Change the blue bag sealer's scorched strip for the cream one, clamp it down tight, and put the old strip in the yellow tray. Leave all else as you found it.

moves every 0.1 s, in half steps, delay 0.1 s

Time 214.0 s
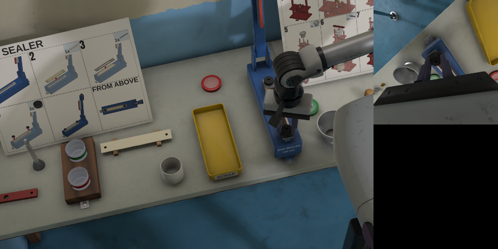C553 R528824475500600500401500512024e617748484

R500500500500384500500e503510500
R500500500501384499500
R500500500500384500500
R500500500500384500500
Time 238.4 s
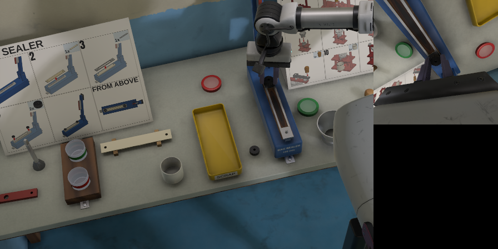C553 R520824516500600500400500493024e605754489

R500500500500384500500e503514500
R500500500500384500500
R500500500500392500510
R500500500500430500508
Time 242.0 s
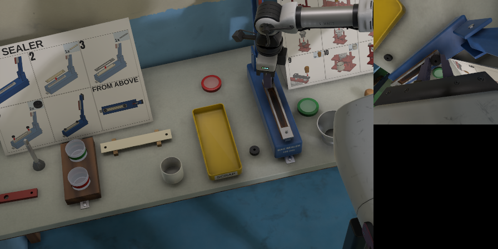C553 R520824517500600500513500599025e605752488

R500500500500384500500
R500500500500384500500
R500500500501384499500
R500500500503384500500
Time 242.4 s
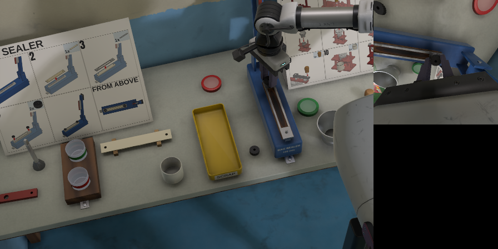C553 R520824517500600499428501570025e605753489

R500500500501384501500
R500500500500384500500
R500500500500384500500
R500500500500384500500
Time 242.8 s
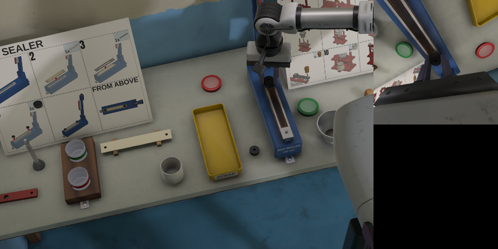C553 R520824517500600500400500504025e605754489

R500500500500384500500
R500500500500384500500
R500500500500390500510
R500500500500430500507
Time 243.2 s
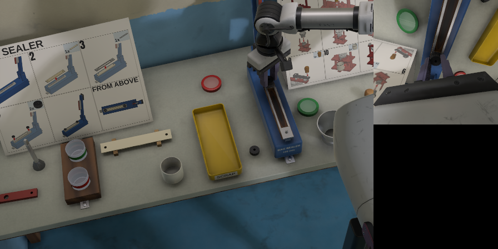C553 R520824517500600500430500429025e605755489

R500500500500472500500
hold
hold
hold
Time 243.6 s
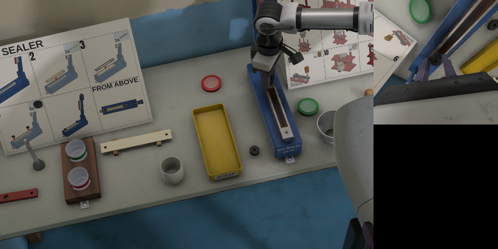C553 R520824517500600500456500410032e606755489

hold
hold
R500500500500546500500
R500500500500592500500e504504499
R500500500500614500500
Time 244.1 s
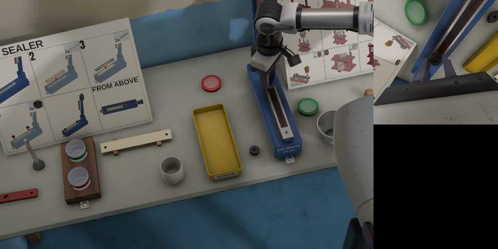C553 R520824517500600500438500422032e605755489

R500500500500616500500
R500500500500616500500
R500500500500616500500
R500500500500616500500
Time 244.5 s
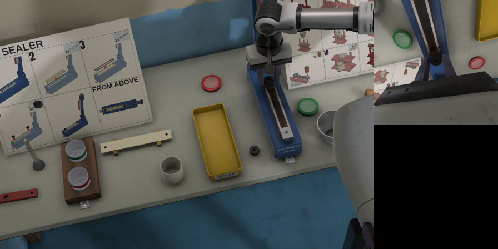C553 R520824517500600500400500504032e605754489

R500500500500618500500
R500500500500616500500
R500500500500616500500
R500500500500616503500
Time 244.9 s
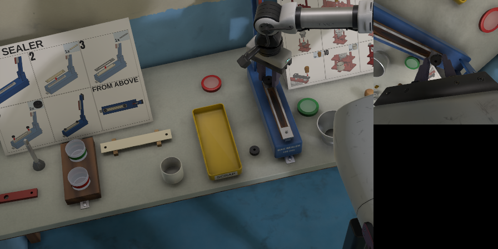C553 R520824517501600500436501577032e605753489

R500500500501616501500
R500500500500616500500
R499500499500616500500
R500500500499616501500
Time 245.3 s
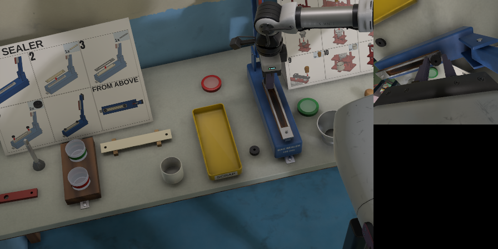C553 R520824517500600500514500599032e605751488

R500500500499608501500e504500499
R501500501500570500500
R500500500500528500500
hold
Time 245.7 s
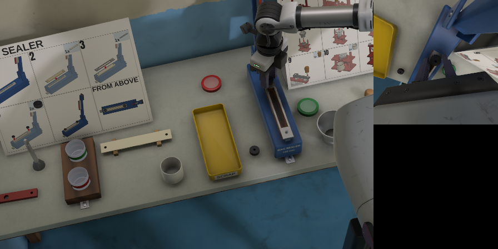C553 R520824517500600500561500579032e605751488

R500500500500500500468
R500500500
hold
hold
hold
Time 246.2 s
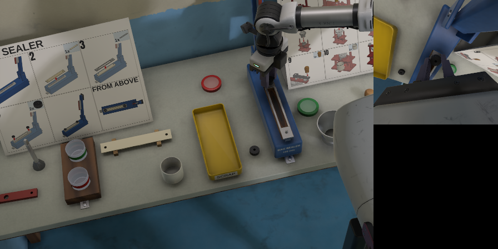C553 R520824517500600500561500579025e605751488

hold
R500500500500492500500
R500500500500454500500
R500500500500412500500
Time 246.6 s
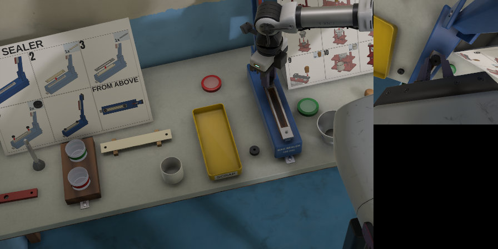C553 R520824517500600500551500586025e605751488

R500500500500388500500
R500500500500384500500
R500500500501384499500
R500500500501384499500
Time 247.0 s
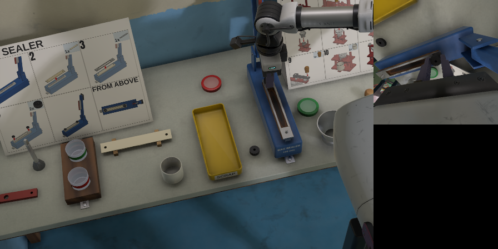C553 R520824517500600500482500598025e605752488

R500500500500384500500
R500500500500384500500
R500500500500384500500
R500500500500384500500
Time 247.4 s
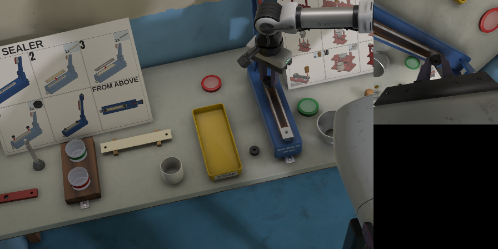C553 R520824517500600500415501553025e605753489

R500500500500384500500
R500500500501384501500
R500500500501384501500
R500500500500384500500
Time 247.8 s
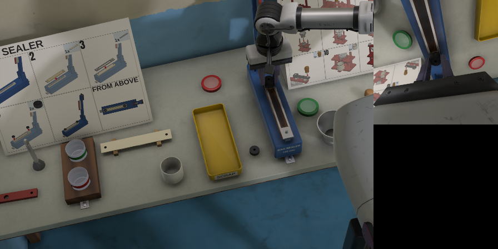C553 R520824517500600500404500473025e606754489

R500500500500384500500
R500500500500390500510
R500500500500428500508
hold
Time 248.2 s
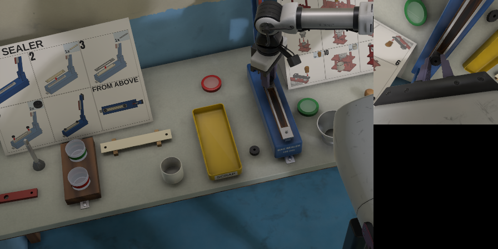C553 R520824517500600499451500413025e606755489

hold
R500500500500508500500
R500500500500546500500
R500500500500588500500
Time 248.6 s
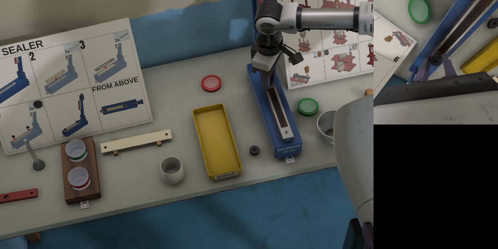C553 R520824517500600500451500413033e606755489

R500500500500612500500e500502500
R500500500500616500500
R500500500500616500500
R500500500500616500500
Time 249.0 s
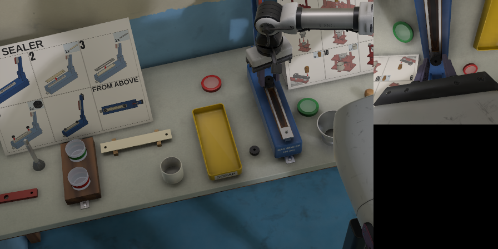C553 R520824517500600500401500483033e606755489

R499500499500616500500
R500500500499616501500
R500498500499616501500
R501500501500616500500
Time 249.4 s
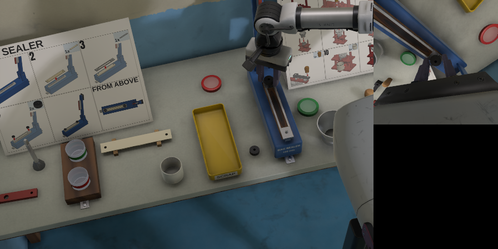C553 R520824516500600500415500553033e605754489

R500500500500616500500
R500500500500616500500
R500500500500616500500
R500500500500616500500e500498500
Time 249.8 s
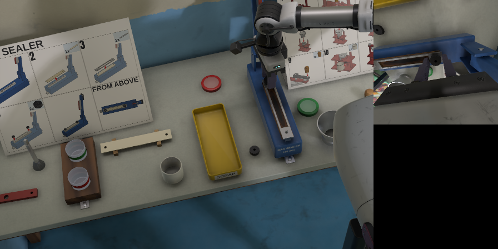C553 R520824517500600500482500598033e605752488

R500500500500616500500
R500500500500610500500
R500500500500570500500
R500500500500528500500
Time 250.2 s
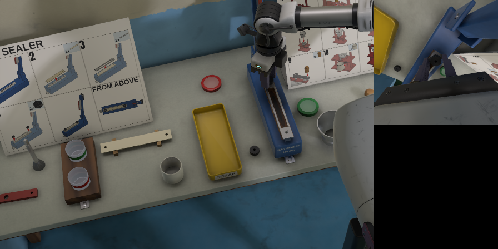C553 R520824517501600500557500582033e605751488

hold
R500500500500500500467
hold
hold
hold
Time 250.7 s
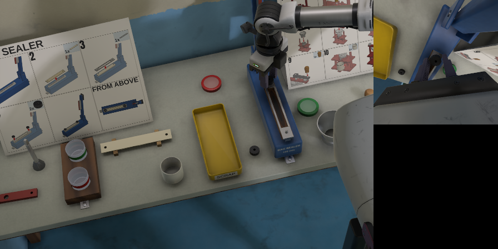C553 R520824517501600500561500579033e605750488

hold
hold
R500500500500492500500
R500500500500454500500
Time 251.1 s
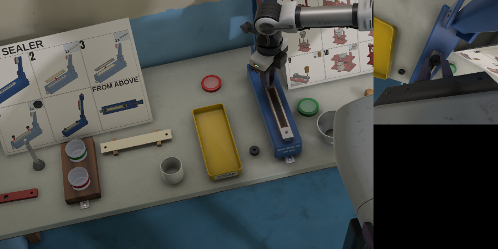C553 R520824517501600500561500579023e605751488

R500500500500412500500
R500500500500388500500
R500500500500384500500
R500500500501384501500
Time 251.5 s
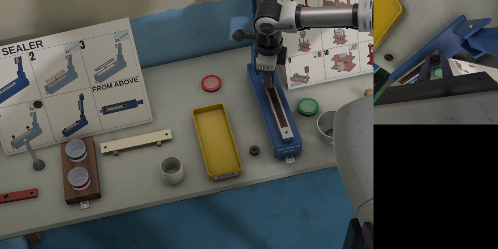C553 R520824517500600500514500599023e605752488

R500500500501384501500
R500500500500384500500
R500500500501384499500
R500500500501384499500
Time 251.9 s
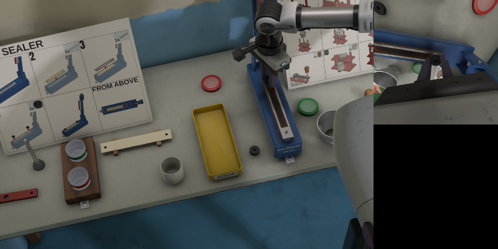C553 R520824517500600500436500577023e605753488

R500500500500384500500
R500500500500384500500
R500500500500384500500
R500500500500382500500
